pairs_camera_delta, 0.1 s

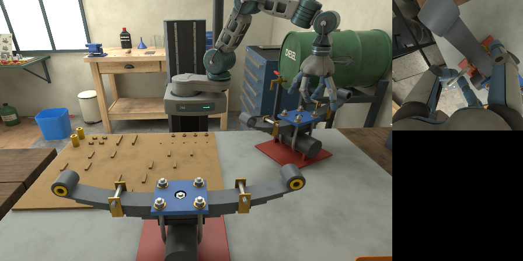R 430 -122 906, 2 88 47, -89 23 -39, 3, tips 0 -12 156, 98 0 156, 0 11 157, -97 0 156. Base. Camera 487, -2 -89 -46

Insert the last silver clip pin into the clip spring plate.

position x=-1 y=+6 z=+1 grip=-3 thumb thumb_x=+0 thumb_y=+15 thumb_z=-9 index index_x=-1 index_y=+0 index_z=+0 middle middle_x=+0 middle_y=-29 middle_z=-21 ring ring_x=-1 ring_y=+0 ring_z=+0 | base forward=+0 left=+0 turn_left=+0.0
